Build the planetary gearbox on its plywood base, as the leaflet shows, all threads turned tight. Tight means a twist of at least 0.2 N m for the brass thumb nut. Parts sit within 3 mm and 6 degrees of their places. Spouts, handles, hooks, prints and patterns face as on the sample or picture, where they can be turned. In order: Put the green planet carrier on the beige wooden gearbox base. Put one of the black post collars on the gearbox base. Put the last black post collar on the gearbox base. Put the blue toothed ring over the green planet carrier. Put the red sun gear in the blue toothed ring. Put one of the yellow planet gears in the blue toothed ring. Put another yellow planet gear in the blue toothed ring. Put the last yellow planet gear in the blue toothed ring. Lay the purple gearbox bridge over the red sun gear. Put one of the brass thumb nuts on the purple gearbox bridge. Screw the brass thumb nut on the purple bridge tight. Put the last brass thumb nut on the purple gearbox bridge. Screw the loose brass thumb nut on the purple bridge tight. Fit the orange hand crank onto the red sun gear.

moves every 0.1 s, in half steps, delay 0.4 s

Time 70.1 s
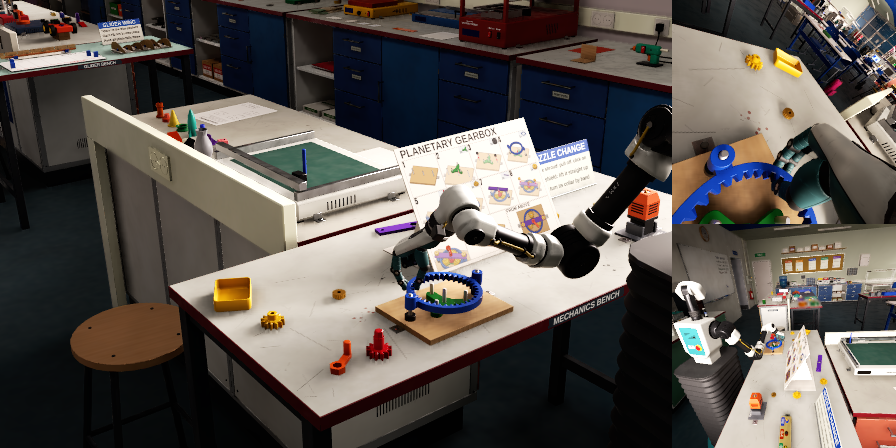C523 R536710655500600499407500536009t514533624i523556625m506557625r490543556l478542551e629697665

R503508499
R503504499
hold
hold
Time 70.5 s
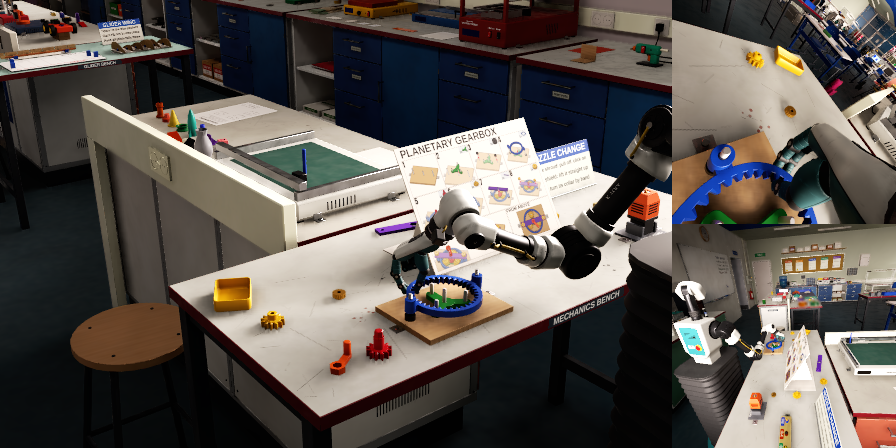C523 R535713655500600499407500536009t514533624i523556625m506557625r490543556l478542551e630697665

hold
R503498499502500501500t504525491i498490496m499490495r500500501l500500501
Rt502511496i500499498m500499498r500499502l500500503
R503496499t501498499i500509500m500508500r500499505l501498507
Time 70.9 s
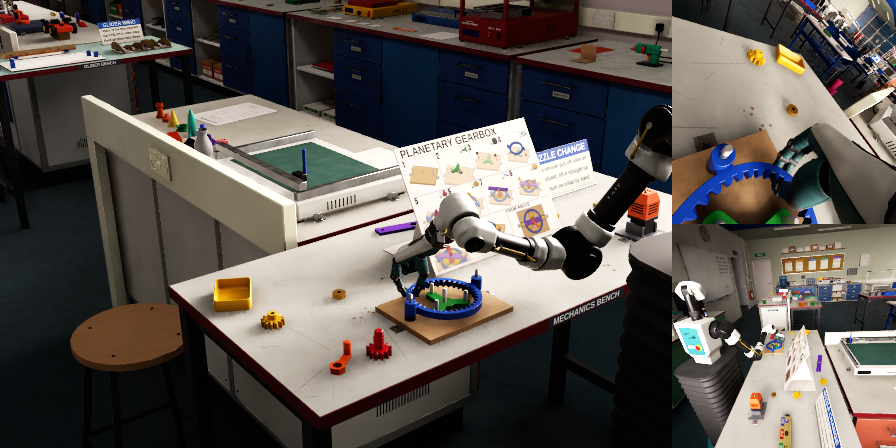C523 R535714655500600499407500536009t514533624i523556625m506557625r490543556l478542551e630698665

Rt501493500i501511500m500510500r500498508l501498505
Rt501492501i500511501m500510501l500499503
Rt501493501i500505501m500505501r500499504l500500502
Rt500498500i500501500
Rr500500501
